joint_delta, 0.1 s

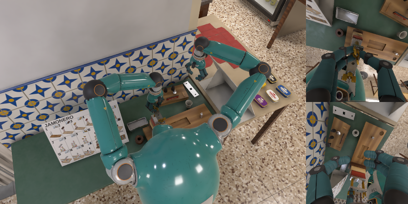R joints 112 92 -83 110 -66 96 19, 390 -327 348, 1 1 -100, -91 -41 -1, 29, tips 0 -23 129, 12 23 131, -12 22 130. L joints 137 33 -101 106 -52 65 8, 322 -53 287, 0 0 -100, 22 -98 0, 8, tips 0 13 144, 12 -13 146, -12 -11 145. Torso joints 481. Base. Camera -312 234 1336, 53 -23 -82, -41 -91 -1

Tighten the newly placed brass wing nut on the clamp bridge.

R497497498498499498499499t500500500i500500500m500500500 L448506554500454542252492t500481491i500516494m500512495 T501 B500500500
